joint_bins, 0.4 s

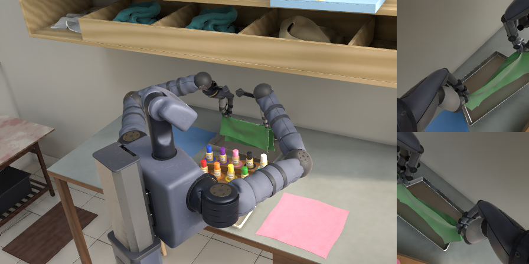R joints 84 5 -62 78 54 -87 42, 606 80 186, -2 4 -100, 92 39 0, 0, tips 16 37 122, 22 44 123, 6 43 124, -10 43 56, -22 42 51. L joints 94 59 -75 111 68 -84 58, 557 263 186, 1 -6 -100, -99 -12 0, 0, tips 16 -36 123, 22 -48 125, 4 -51 122, -12 -47 122, -27 -49 110. Torso joints 572. Base. Camera -564 -994 1128, 52 68 -52, 76 -65 -10

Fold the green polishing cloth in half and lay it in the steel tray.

129 117 126 123 124 127 134 0 128 128 128 128 128 128 128 128 128 128 128 128 128 128 128 126 141 131 130 133 131 117 0 128 128 128 128 128 128 128 128 128 128 128 128 128 128 128 128 128 128 128
